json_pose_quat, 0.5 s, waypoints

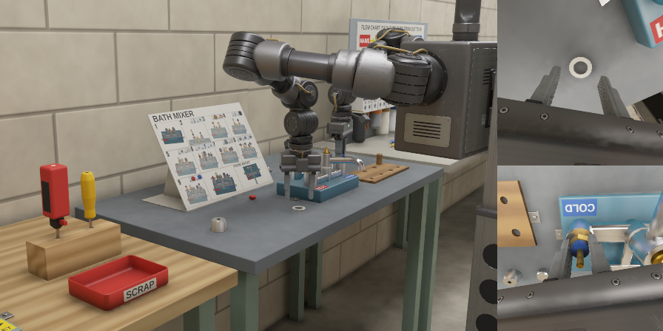R 478 -91 920, 0 0 -100, -31 95 0, 24. L 404 209 866, 1 -1 -100, -66 -75 0, 56. Base. Camera -585 1430 1304, 68 -70 -22, -72 -70 1
{"right": {"position": [0.478, -0.091, 0.920], "rotation": [0.002, 0.157, -0.988, 0.002], "gripper": 0.024}, "left": {"position": [0.404, 0.209, 0.866], "rotation": [0.001, 0.936, -0.353, 0.004], "gripper": 0.056}, "base": [0.000, 0.000, 0.000]}

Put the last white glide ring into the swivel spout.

{"right": {"position": [0.478, -0.091, 0.921], "rotation": [0.002, 0.230, -0.973, 0.001], "gripper": 0.038}, "left": {"position": [0.403, 0.209, 0.866]}}
